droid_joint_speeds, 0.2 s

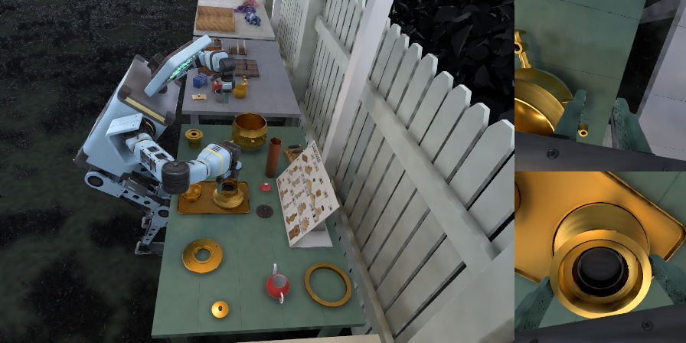R joints 142 60 -113 116 -85 79 -81, 473 -294 88, -1 1 -100, 71 71 0, 110. L joints 135 55 -80 114 102 -104 61, 467 262 220, 0 0 -100, 0 100 0, 35. Torso joints 271. Base. Camera 418 -1372 1155, 12 73 -67, 99 -8 9

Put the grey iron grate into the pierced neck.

[0.16, 0.01, 0.15, -0.02, 0.20, 0.23, -0.04, 0.00, 0.00, 0.00, 0.00, 0.00, 0.00, 0.00, 0.00, 0.69, 0.000, 0.000, 0.000, 0.00]
